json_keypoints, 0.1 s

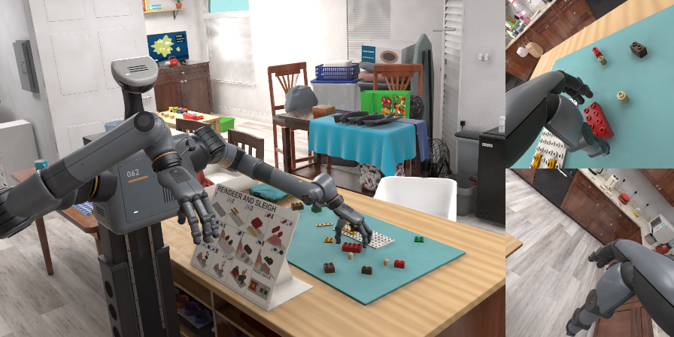R 495 -102 408, 0 0 -100, 100 0 0, 96, tips 17 -13 122, 29 106 123, 6 107 125, -18 107 121. L 289 627 45, 0 0 -100, -88 -47 0, 78, tips 17 0 124, 28 -94 125, 6 -94 125, -13 -40 67. Base. Camera 1423 -632 862, -76 57 -30, 62 78 -8
{"right": {"points": [495.0, -102.0, 527.8, 437.0, -102.0, 407.8, 553.0, -102.0, 407.8], "thumb": [16.8, -12.7, 121.9], "index": [29.1, 106.0, 123.5], "middle": [5.6, 107.0, 124.6], "ring": [-18.0, 106.8, 121.1]}, "left": {"points": [289.5, 626.3, 165.2, 246.0, 603.4, 45.4, 331.9, 649.7, 45.0], "thumb": [17.0, 0.3, 123.9], "index": [27.9, -93.7, 124.6], "middle": [5.6, -93.9, 124.6], "ring": [-13.1, -40.3, 67.0]}, "base": [0.0, 0.0, 0.000]}

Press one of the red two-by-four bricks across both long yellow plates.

{"right": {"points": [494.9, -102.0, 527.8, 436.9, -102.0, 407.8, 552.9, -102.0, 407.8]}, "left": {"points": [288.9, 626.4, 153.1, 246.1, 603.2, 33.1, 331.5, 649.5, 33.0], "thumb": [17.1, 0.3, 123.9], "index": [28.0, -93.7, 124.6], "middle": [5.6, -94.1, 124.6], "ring": [-13.1, -40.3, 67.1]}}
